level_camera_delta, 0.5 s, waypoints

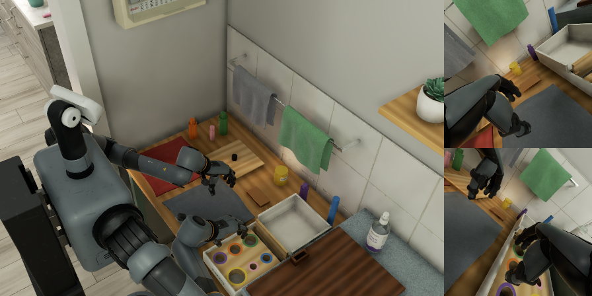R 20 1263 873, 16 98 10, 79 -19 58, 58, tips 17 10 124, 27 84 125, 6 84 125, -16 84 121. L -1 1249 1076, 5 100 -3, -83 3 -56, 58, tips 17 -10 124, 27 -84 125, 6 -84 125, -16 -84 121. Base. Camera 1354, 0 70 72, 100 0 0

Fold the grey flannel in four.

R478543600488480517499t500500500i500499500m500500499r500500500 L402553559504496503501t500500500i500500500m500500500r500500500 B500500500
